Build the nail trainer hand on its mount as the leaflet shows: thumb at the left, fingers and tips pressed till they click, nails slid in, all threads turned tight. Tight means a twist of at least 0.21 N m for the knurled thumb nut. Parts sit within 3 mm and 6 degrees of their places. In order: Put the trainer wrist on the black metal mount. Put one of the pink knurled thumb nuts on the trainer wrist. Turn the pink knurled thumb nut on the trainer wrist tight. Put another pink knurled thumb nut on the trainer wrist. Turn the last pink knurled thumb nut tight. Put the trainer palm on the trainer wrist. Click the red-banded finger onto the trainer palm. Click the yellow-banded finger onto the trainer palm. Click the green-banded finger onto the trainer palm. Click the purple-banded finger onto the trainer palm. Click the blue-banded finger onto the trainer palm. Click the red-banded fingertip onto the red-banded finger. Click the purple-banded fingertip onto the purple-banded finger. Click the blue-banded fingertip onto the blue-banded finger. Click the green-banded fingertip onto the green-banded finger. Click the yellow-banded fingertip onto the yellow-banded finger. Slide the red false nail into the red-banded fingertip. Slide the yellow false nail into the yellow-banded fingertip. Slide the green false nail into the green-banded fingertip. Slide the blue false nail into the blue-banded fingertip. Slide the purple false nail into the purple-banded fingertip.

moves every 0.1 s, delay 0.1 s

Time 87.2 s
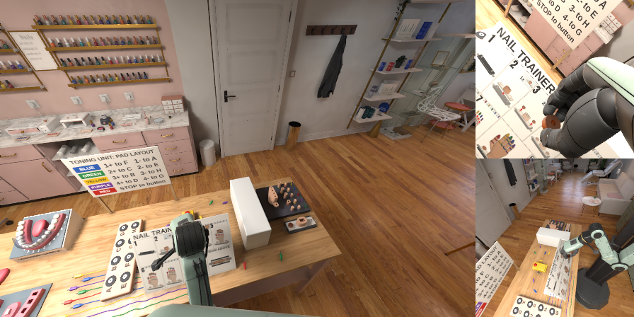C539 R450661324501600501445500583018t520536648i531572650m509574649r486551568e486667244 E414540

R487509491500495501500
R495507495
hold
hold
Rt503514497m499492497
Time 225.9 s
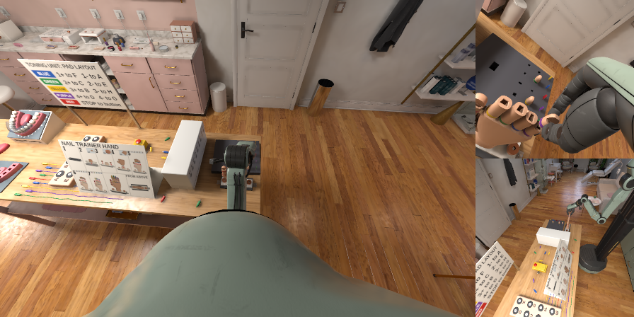C554 R509661361513599501516496599001t520543648i521571650m508555576r486552567e500662265 E494555

R502503499501500504500
R503503499501500505500
R504503500501500506500
R503503500
R501502499500500502500
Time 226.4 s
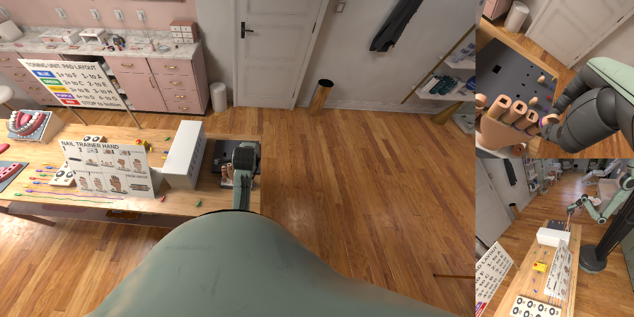C554 R510662361505600503517496599001t520543648i521571650m508555576r486552567e501662264 E494555

hold
Rt505533486
R500502500
R499503500500500497500
R499503500499500494500
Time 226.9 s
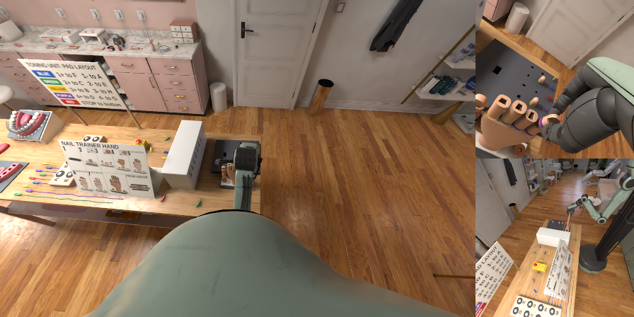C554 R510662360504600503517496599001t519543648i521571650m508555576r486552567e502662263 E494555

R498504500499500495500
R499505500500500498500
R500506499501500499500
R500507499501501499500
R500508499501501500500
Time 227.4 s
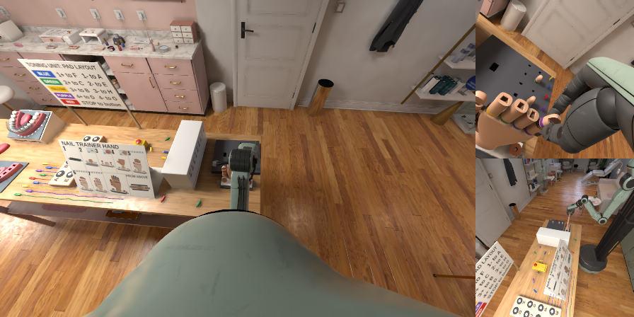C554 R510663361510599504517494598001t519543648i521571650m508555576r486552567e501662262 E494555

R499510500
R499512500499501500500
R499514500t505533485
R499515500
hold
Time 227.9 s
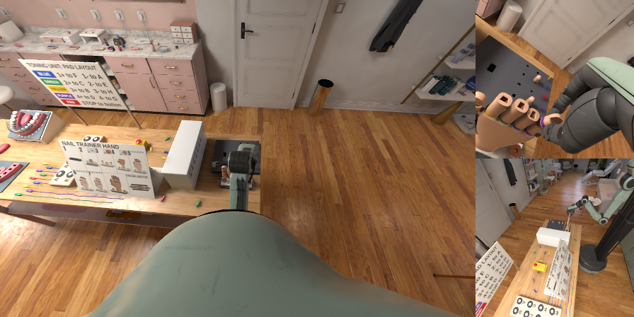C554 R510663361510599506519492598000t518543648i521571650m508555576r486552567e501662261 E494555

R499511500
R499507500498499500500
R498504500497498500500
R496501501497498500500
R496501501497499500500
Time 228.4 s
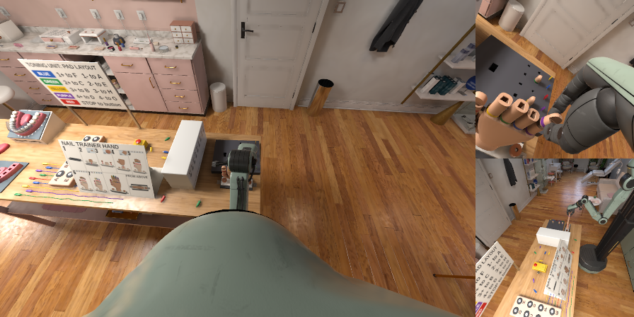C554 R509663361510599504517494598000t518544648i521572650m508555576r486552567e501662261 E494555

R498502500
hold
hold
R500501499
R500500499500500500500
R502500498503503502500
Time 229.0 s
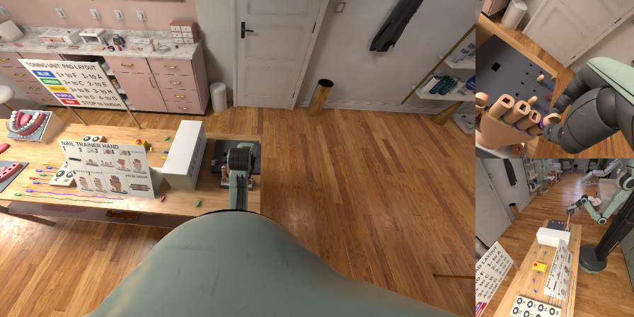C554 R509663361510600502517496598000t517544648i521571650m508555576r486552567e501662263 E494555

R503500497506506505500
R503500497505504504500
hold
hold
hold
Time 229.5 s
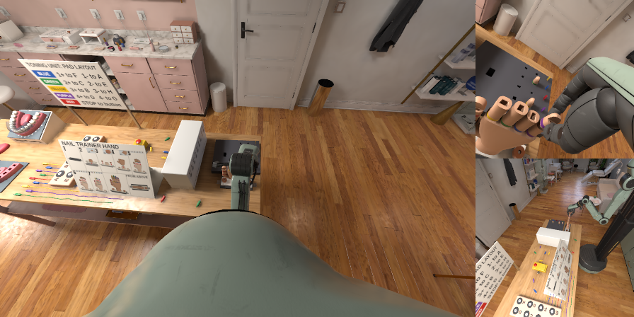C554 R510663360505600508523491597000t518544648i521571650m508555576r486552567e501663259 E494555

hold
hold
R500500500500502499500
R500501500500503498500
R500502500
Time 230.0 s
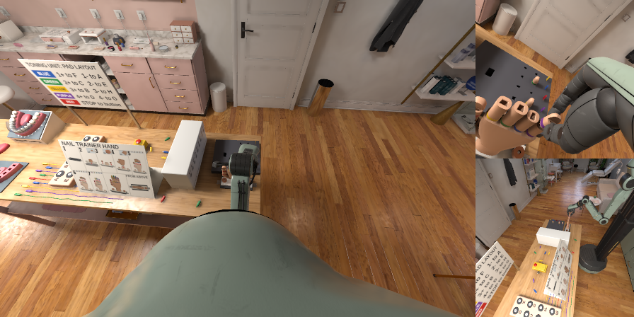C554 R510663360506600508524491597000t518544648i521571650m508555576r486552567e501663259 E494555

R501503500
hold
R500504500
hold
hold
